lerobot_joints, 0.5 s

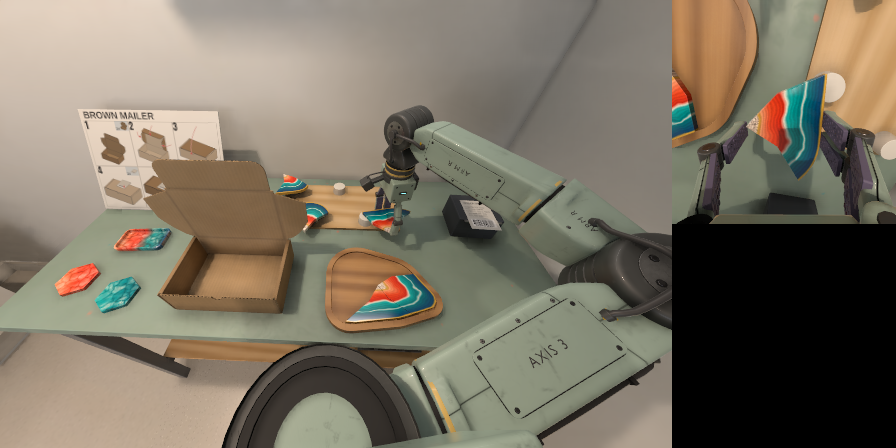R joints 82 104 -81 109 -75 94 -64, 643 -204 84, 2 -2 -100, 100 4 2, 84. Torso joints 586. Base. Camera 235 -10 515, 68 -8 -73, -12 -99 0
{"j1.pos": 82.3, "j2.pos": 103.7, "j3.pos": -80.9, "j4.pos": 109.1, "j5.pos": -75.4, "j6.pos": 93.6, "j7.pos": -63.8, "grip.pos": 70, "t1.pos": 585.7, "forward.pos": 0.0, "left.pos": 0.0, "turn_left.pos": 0.0}

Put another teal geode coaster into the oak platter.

{"j1.pos": 96.7, "j2.pos": 104.7, "j3.pos": -79.5, "j4.pos": 132.1, "j5.pos": -72.7, "j6.pos": 88.0, "j7.pos": -29.6, "grip.pos": 62, "t1.pos": 585.8, "forward.pos": -0.1, "left.pos": 0.0, "turn_left.pos": 0.0}
